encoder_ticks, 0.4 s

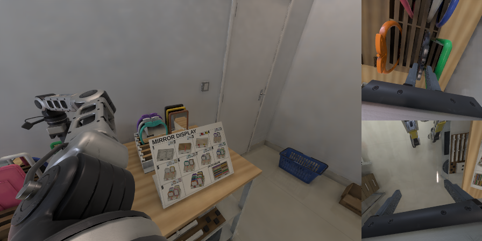R joints 127 37 -90 113 -54 98 -101, 323 -110 405, 0 0 -100, 0 100 0, 110. L joints 127 77 67 49 75 85 47, -71 757 218, 0 0 -100, 11 99 0, 22. Torso joints 477. Base. Head 55 25. Camera 93 75 563, 52 74 -42, 82 -57 0
3489,2466,1023,3330,1431,3165,893,110,3498,2923,2814,2603,2896,3016,2583,22,477,0,0,2048,2675,2332

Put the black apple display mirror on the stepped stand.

3489,2467,1023,3330,1431,3165,893,110,3493,2939,2913,2604,2837,2938,2591,22,477,0,0,2048,2674,2332
